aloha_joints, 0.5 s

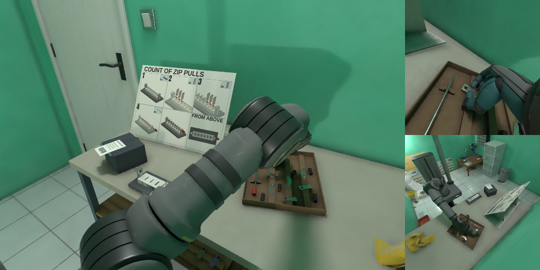R joints 28 58 32 74 11 22 -27, 652 24 9, -2 35 -94, 99 13 3, 4, tips 15 27 90, 15 50 92, 6 37 59. Torso joints 505. Base. Camera -45 -219 507, 70 53 -48, 58 -81 -5
[0.486, 1.007, 0.556, 1.290, 0.196, 0.386, -0.474, 0.05, 0.015, 0.027, 0.090, 0.015, 0.050, 0.092, 0.006, 0.037, 0.059, 0.505, 0.000, 0.000, 0.000]

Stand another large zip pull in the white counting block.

[0.486, 0.987, 0.555, 1.295, 0.198, 0.397, -0.465, 0.00, 0.015, 0.030, 0.089, 0.015, 0.047, 0.090, 0.006, 0.038, 0.055, 0.505, 0.000, 0.000, 0.000]
